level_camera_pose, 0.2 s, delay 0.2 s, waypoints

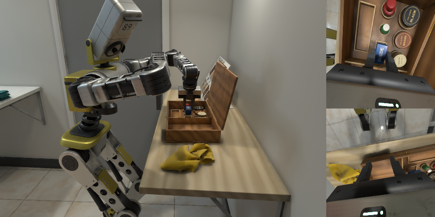R -22 349 1003, 0 100 0, 3 0 100, 52. L 129 412 1138, 1 96 27, 100 0 -3, 28. Base. Camera 1311, 0 34 94, 100 1 0
R494587501500600500503500600052 L532603535501596527600500497028 B500500500

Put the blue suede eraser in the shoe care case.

R495587501501600500503500600052 L532606534501596526600500497020
